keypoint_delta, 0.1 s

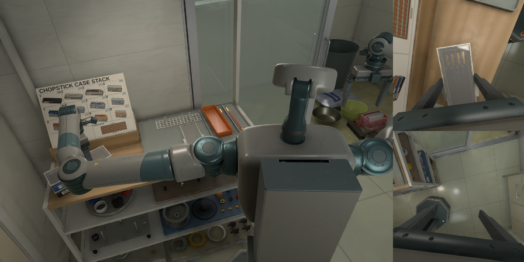R 648 672 988, 0 100 0, 100 0 -8, 128. L -574 856 934, -5 100 3, 63 6 -77, 94. Base. Camera 951, -4 61 79, 100 7 0

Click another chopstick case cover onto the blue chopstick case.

R500500500500500500500500500 L502501500494500507507502492 B500500500
